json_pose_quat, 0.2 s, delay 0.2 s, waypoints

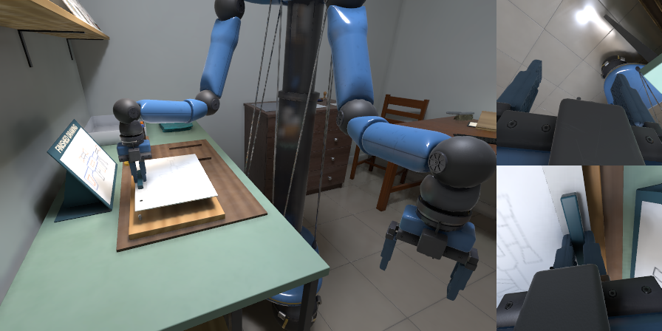R 538 -232 92, -1 0 -100, 86 -52 0, 15. L 467 553 115, 0 0 -100, 0 -100 0, 94. Base. Camera 922 507 481, -73 -54 -41, -60 80 1
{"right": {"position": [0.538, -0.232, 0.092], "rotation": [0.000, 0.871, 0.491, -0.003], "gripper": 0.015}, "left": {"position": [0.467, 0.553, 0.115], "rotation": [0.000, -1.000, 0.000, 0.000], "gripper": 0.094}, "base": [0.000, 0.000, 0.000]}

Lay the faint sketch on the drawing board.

{"right": {"position": [0.558, -0.216, 0.075], "rotation": [0.001, 0.873, 0.488, 0.000], "gripper": 0.000}}
